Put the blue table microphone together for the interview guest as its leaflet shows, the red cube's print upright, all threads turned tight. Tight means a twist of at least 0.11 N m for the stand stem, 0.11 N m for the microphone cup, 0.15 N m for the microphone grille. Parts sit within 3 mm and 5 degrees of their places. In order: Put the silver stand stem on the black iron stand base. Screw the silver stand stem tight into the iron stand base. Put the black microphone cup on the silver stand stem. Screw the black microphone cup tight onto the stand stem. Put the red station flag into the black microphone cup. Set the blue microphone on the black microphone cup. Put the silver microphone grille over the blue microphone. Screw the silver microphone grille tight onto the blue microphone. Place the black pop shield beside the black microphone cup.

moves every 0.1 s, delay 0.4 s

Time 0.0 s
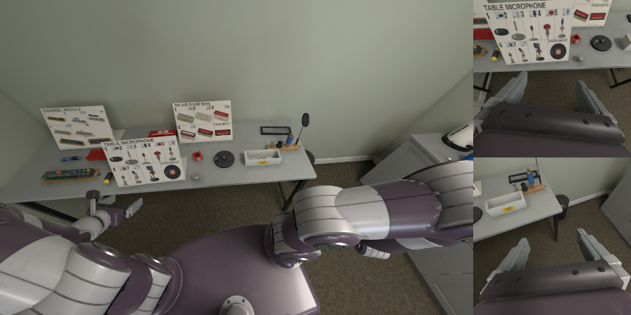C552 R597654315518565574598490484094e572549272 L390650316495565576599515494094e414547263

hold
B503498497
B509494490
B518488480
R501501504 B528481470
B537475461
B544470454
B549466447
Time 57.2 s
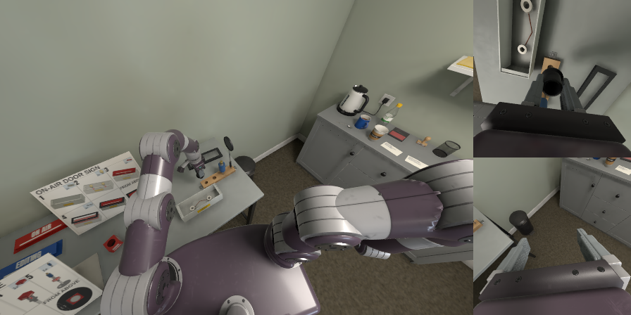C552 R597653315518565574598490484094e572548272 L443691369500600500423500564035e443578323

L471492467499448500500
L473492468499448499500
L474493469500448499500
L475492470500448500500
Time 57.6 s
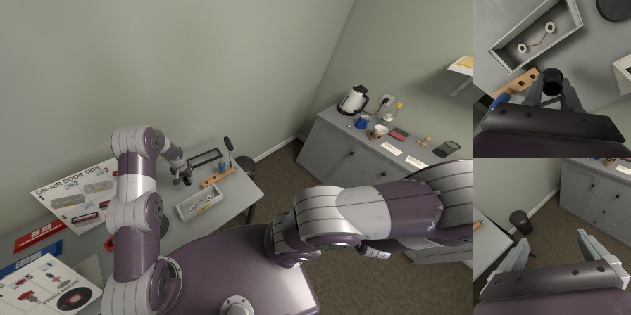C552 R597653315518565574598490484094e572548272 L430687355500600501400500495035e434570317

L476493471499448500500
L477493473499448500500
L478493475500449500500
L479493476500449500500
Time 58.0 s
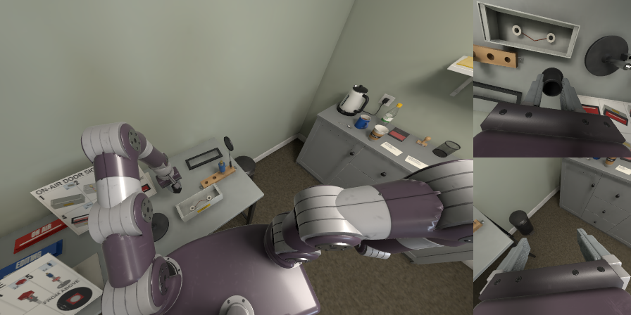C552 R597653315518565574598490484094e572548272 L419684343501600501430501429035e427563311

L480493476500449500500
L480493477499449500500
L480493479500449500500
L480493479500449500500
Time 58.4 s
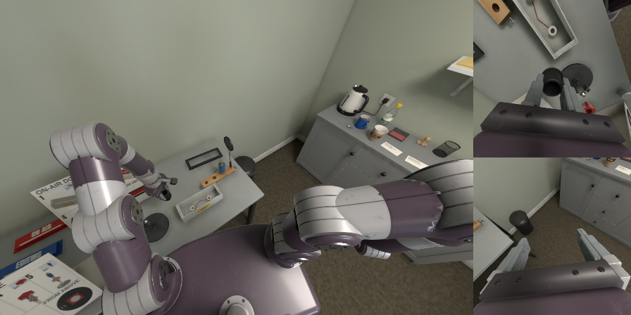C552 R597653315518565574598490484094e572548272 L410681332500600500497500400035e420559305

L480493480500449500500
L481493480500449500500
L481493480500448500500
L482494481500449500500
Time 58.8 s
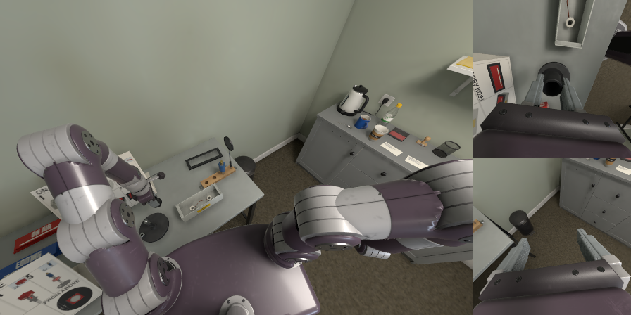C552 R597653315518565574598490484094e572548272 L402679323500600501566500425035e415556299

L483494483500454500500
L486495484499460500500
L489496487499469500500
L493497491500478500500
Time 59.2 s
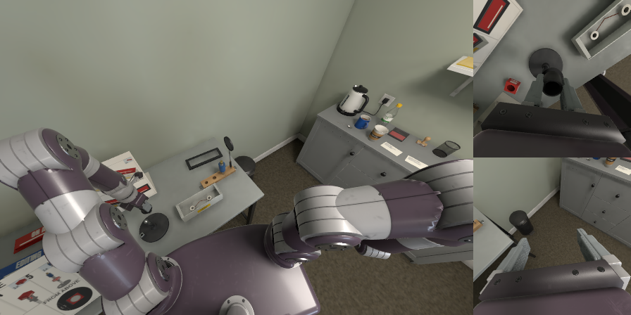C552 R597653315518565574598490484094e572548272 L394676315501600501599500490035e410554292

L496498496500488500500
hold
hold
hold
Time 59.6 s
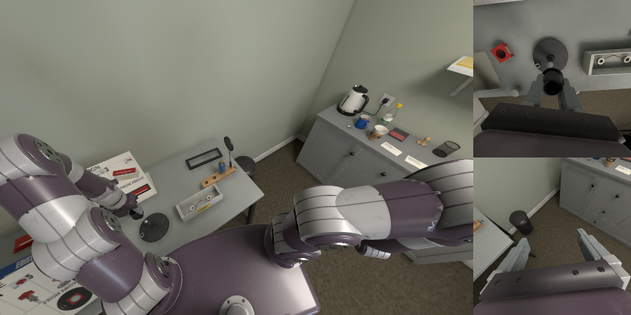C552 R597653315518565574598490484094e572548272 L388674309500600500591500542035e408552289

hold
hold
hold
hold
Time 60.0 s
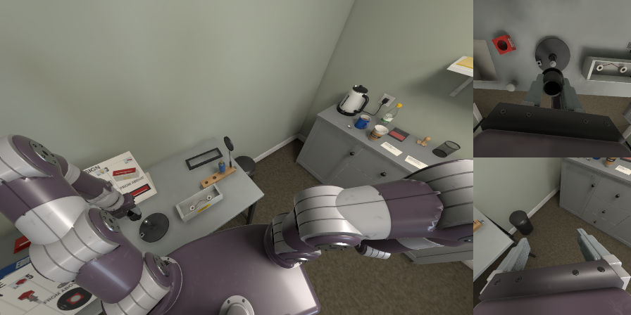C552 R597653315518565574598490484094e572548272 L388674309500600500588500548035e408552288

hold
L501500500
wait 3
L501508501
L501516501
L500520501
L500518501
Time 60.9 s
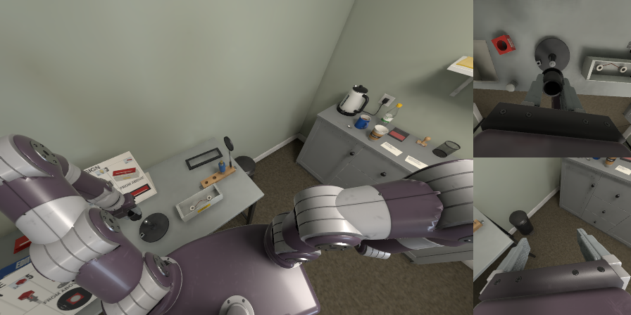C552 R597653315518565574598490484094e572548272 L388674309500600500588500548035e408553289

L500516501
L501513500
L501512500
L500510500
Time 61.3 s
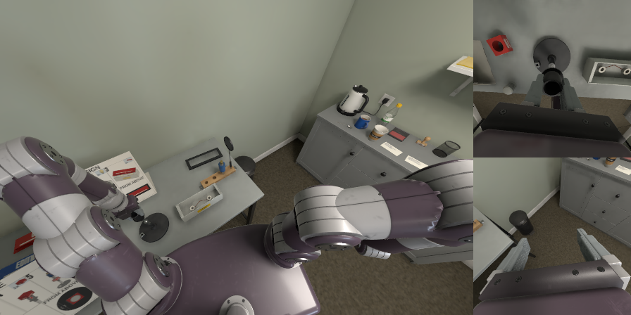C552 R597653315518565574598490484094e572548272 L388682309501600500588500548035e405558292

L500506499
L500502499
hold
hold
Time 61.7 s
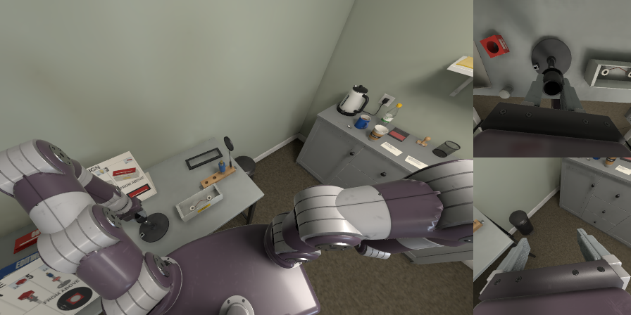C552 R597653315518565574598490484094e572548272 L388687310500600500588500548035e402563295

hold
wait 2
L499499499
L498500499
hold
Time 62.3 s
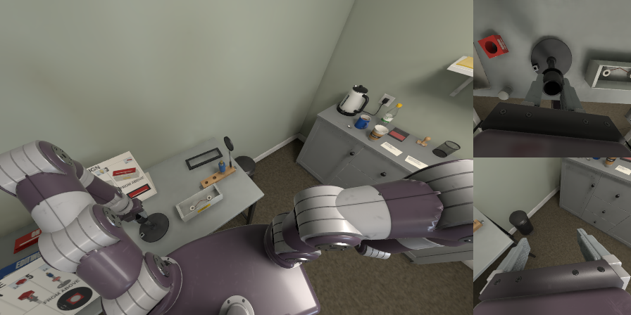C552 R597653315518565574598490484094e572548272 L388688309500600500588500548035e402563295

L499501499
L500502500
L500503500
L500503500
L500503499
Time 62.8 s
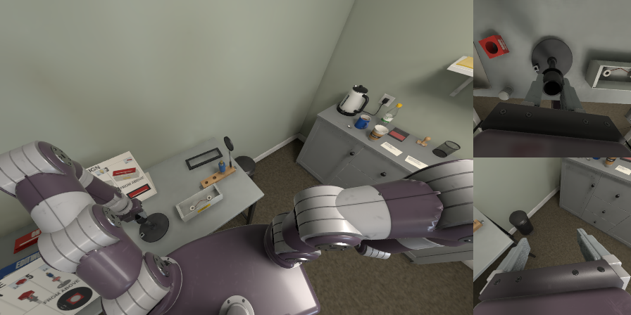C552 R597653315518565574598490484094e572548272 L388688309500600500588500548035e402563295

hold
hold
hold
hold
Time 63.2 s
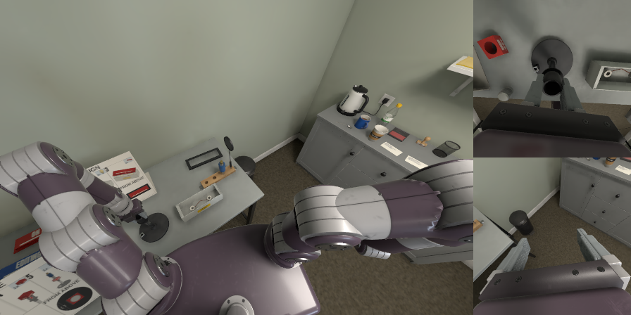C552 R597653315518565574598490484094e572548272 L388690309500600500588500548035e401565296

L500500500
hold
L500500500500504500500
L500499500500523500500
L500500500500544500500
L500500500500554500500
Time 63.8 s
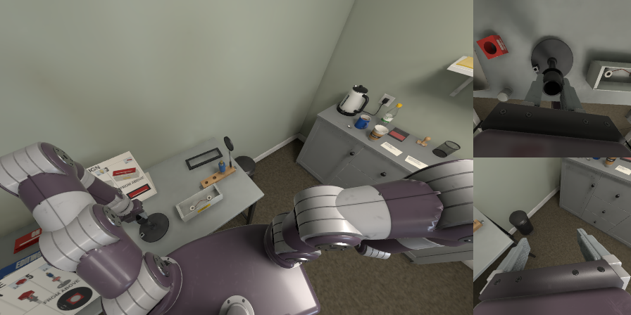C552 R597653315518565574598490484094e572548272 L388690309500600500588500548035e401565296

L500500500500556500500
L500500500500557500500
L500500500500557501500
L500500500500557501500
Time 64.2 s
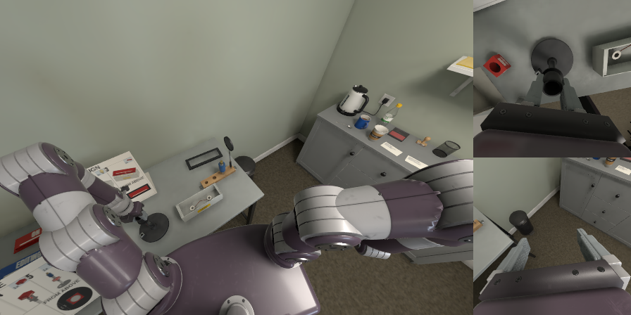C552 R597653315518565574598490484094e572548272 L388690309500600500600500497035e401565296

L499500500500557501500
L499500500500557501500
L499500500500557501500
L499500500500557501500
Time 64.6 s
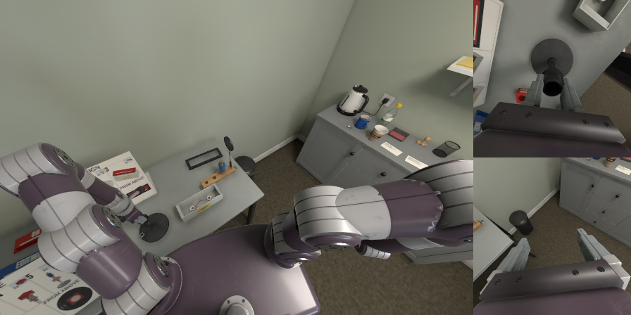C552 R597653315518565574598490484094e572548272 L388690309501600500566500425035e401565296

L499500500501557501500
L499500500501557501500
L499500500501557501500
L500500500501556501500
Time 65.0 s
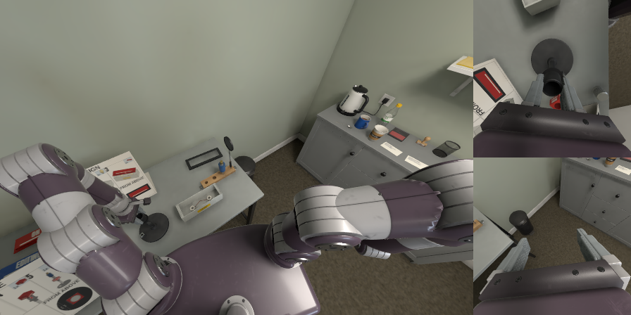C552 R597653315518565574598490484094e572548272 L388690309501600500489500401035e401565296

L500500500501556501500
L500500500501557501500
L500500500501557501500
L500500500501556501500
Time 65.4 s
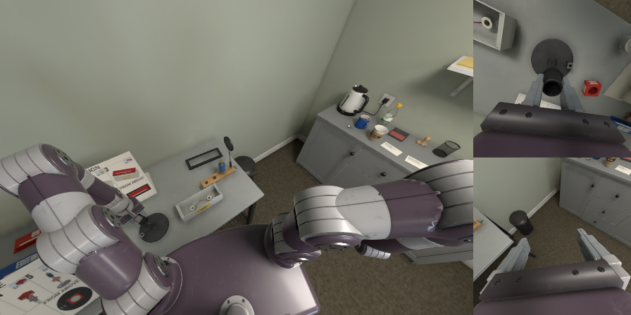C552 R597653315518565574598490484094e572548272 L388690309501600499420501440035e401565296

L500500500501556501500
L500500500501557501500
L500500500501557501500
L500500500501557501500
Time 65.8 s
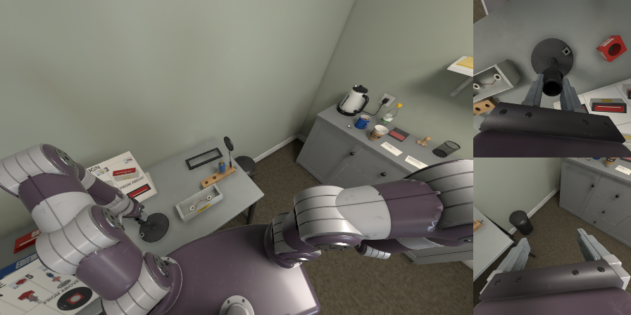C552 R597653315518565574598490484094e572548272 L388690309501600499402501518035e401566296

L500500500501557500500
L500500500501556500500
L500500500501556501500
L500500500501557501500
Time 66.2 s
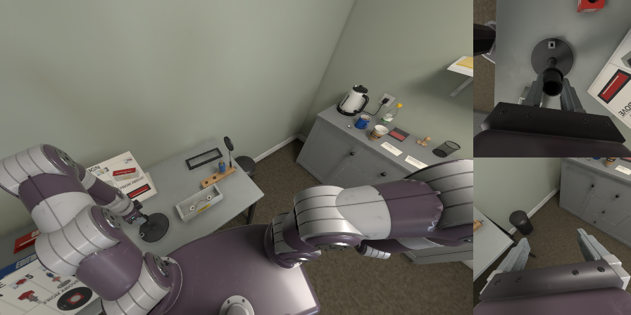C552 R597653315518565574598490484094e572548272 L388691309501600499447501585035e402566295

L500500500501553500500
L500500500501534500500
hold
L500499500501502500500
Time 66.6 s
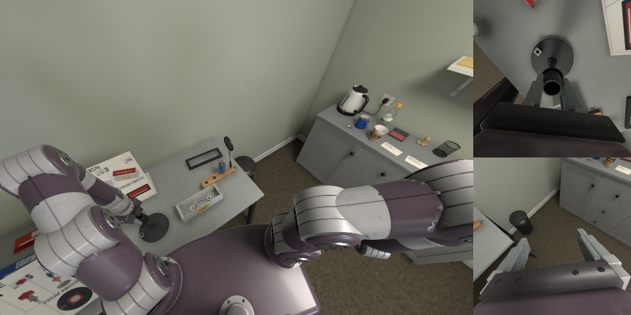C552 R597653315518565574598490484094e572548272 L388691309500600500526500597035e402566295

hold
L500500500501500500515
hold
hold
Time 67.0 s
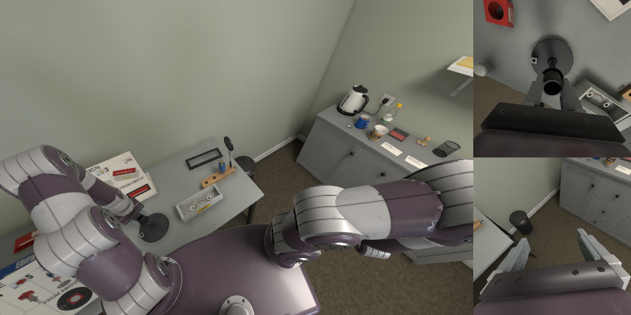C552 R597653315518565574598490484094e572548272 L388691309501600500553500585035e402566295

L500499500
L500499500500496500500
L500499500500477500500
L500499500500456500500
L500500500500445500500
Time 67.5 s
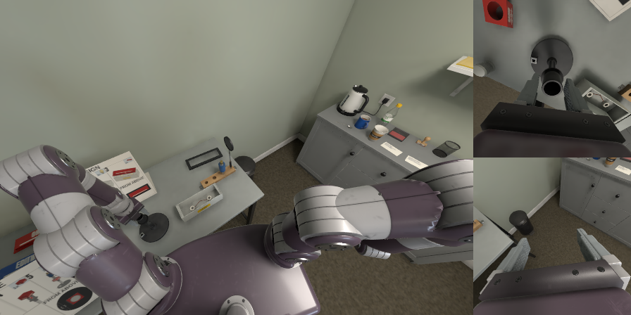C552 R597653315518565574598490484094e572548272 L388691309501600500553499585050e402566295

L500500500500443499500
L500500499500442499500
L500499499500442500500
L500499500500442500500
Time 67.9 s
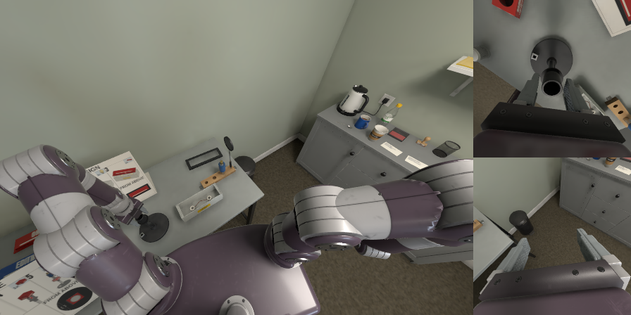C552 R597653315518565574598490484094e572548272 L388691309500600500514500599050e402566295

L500499500500443500500
L500500500500443499500
L500500500501442499500
L500500499500442500500
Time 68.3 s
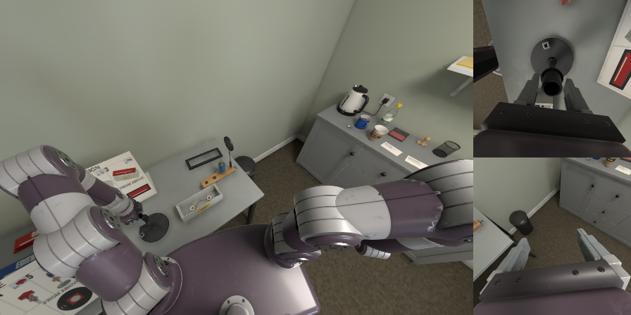C552 R597653315518565574598490484094e572548272 L388691309500600500436500577050e402566295

L500499499500443500500
L500499500500443499500
L500499500501442499500
L500500499500442499500
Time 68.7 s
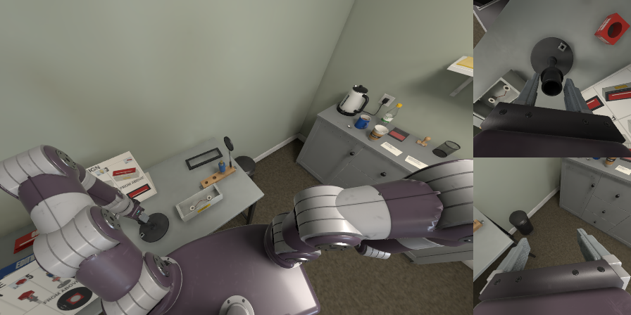C552 R597653315518565574598490484094e572548272 L388691309500600501400500503050e402566295

L500500499500443500500
L500500500500443500500
L501499500501442500500
L500499500501442499500
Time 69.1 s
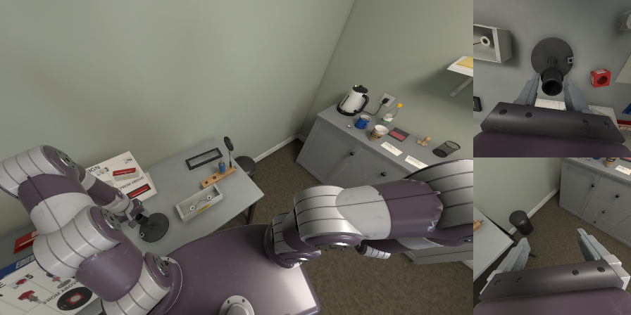C552 R597653315518565574598490484094e572548272 L388691309500600501430501428050e402566295

L500499499500443499500
L500500499500443499500
L500500500500442500500
Re499500500 L500499500500442500500e498499503
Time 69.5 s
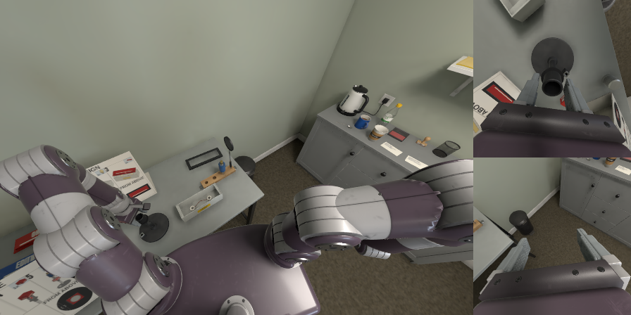C552 R597653315518565574598490484094e572548272 L388691309500600500506500400050e402566295

L500499500500443500500
L500500500501443500500
L501500499501443500500
L500499499500442499500
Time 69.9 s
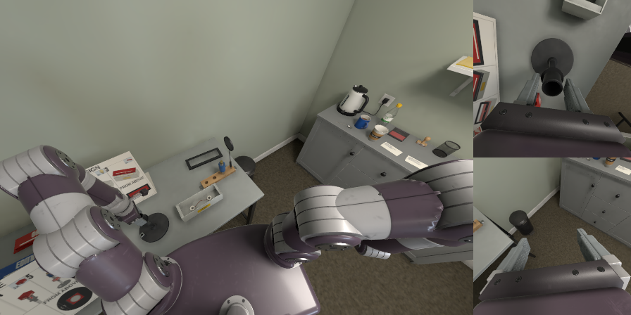C552 R597653315518565574598490484094e572548272 L388691309500600500578500438050e402566295

L500499499500446499500
L500500500500466500500
L500499500500487500500
L500499500500498500500
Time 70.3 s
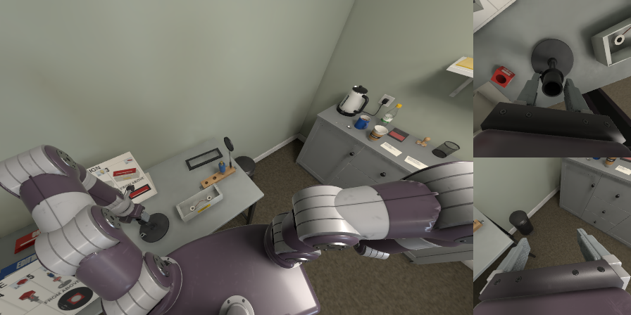C552 R597654315518565574598490484094e572549272 L388691309500600500599500516050e401566295

L500499500500500500460
L501500499500501500460
L500500499500501500465
L500500499500500500500
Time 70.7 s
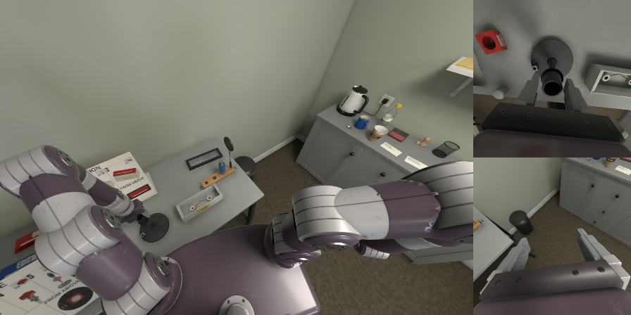C552 R597654315518565574598490484094e572549272 L388691309501600500584499555050e401566295

L500500499500504500500
L500500499500523500500
L500500499500544501500
L500500499500555501500
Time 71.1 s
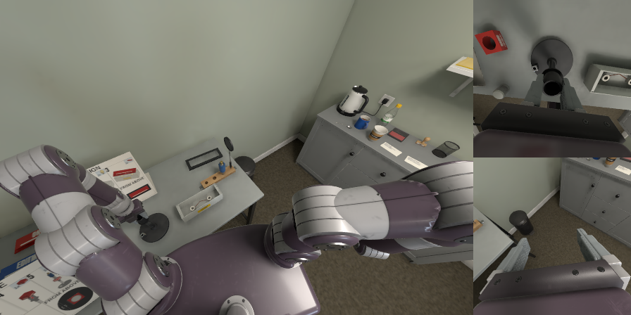C552 R597654315518565574598490484094e572549272 L388691309501600500584499554035e401566295

L500500499500557501500
L500500499500558501500
L499500499500558501500
L499500499500558501500
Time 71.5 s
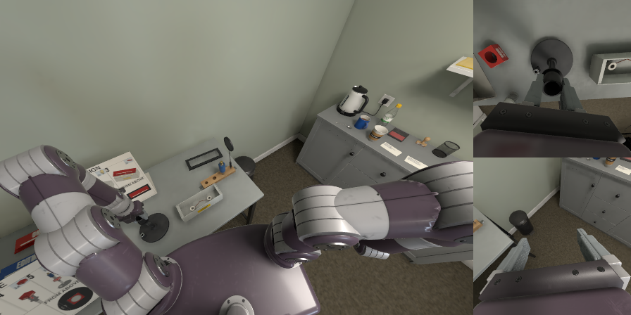C552 R597654315518565574598490484094e572549272 L388691309501600500599499515035e401566295

L499500499500557501500
L499500500500557501500
L499500500501558501500
L499500500501558501500
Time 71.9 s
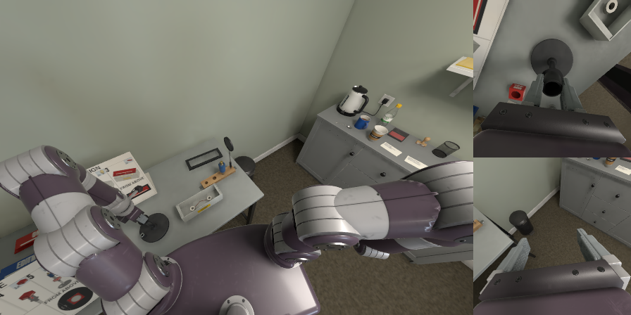C552 R597654315518565574598490484094e572549272 L388691309501600500577499437035e401567295

L499500500501557501500
L499500500501557501500
L499500500501557501500
L499500501501558501500
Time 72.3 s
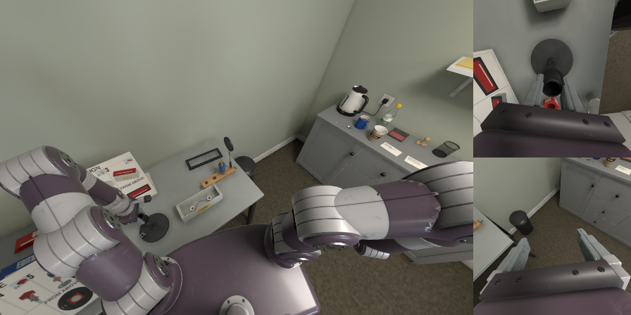C552 R597654315518565574598490484094e572549272 L388691309501600500505500400035e402567295

L499500501501558501500
L499500501501557501500
L499500501501557501500
L499500501501557501500
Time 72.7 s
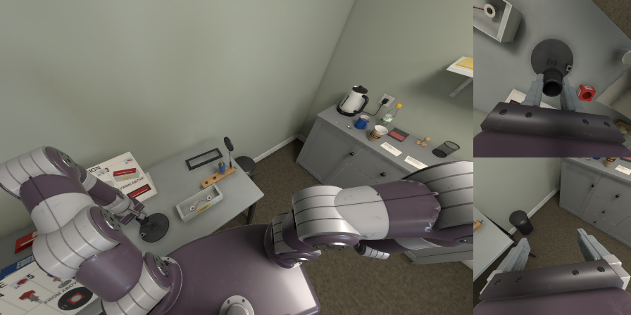C552 R597654315518565574598490484094e572549272 L388692309501600499429500429035e402567295

L500500501501558500500
L500500501501558500500
L500500501501558500500
L500500501501557500500
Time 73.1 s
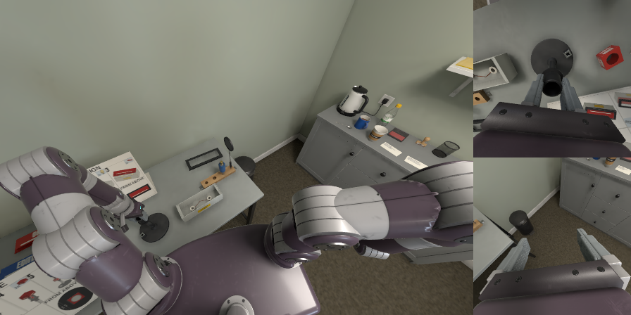C552 R597654315518565574598490484094e572549272 L388692309501600499400501505035e402567295

L500500501501557500500
L500500501501557500500
L501500500501558500500
L501500500501558500500
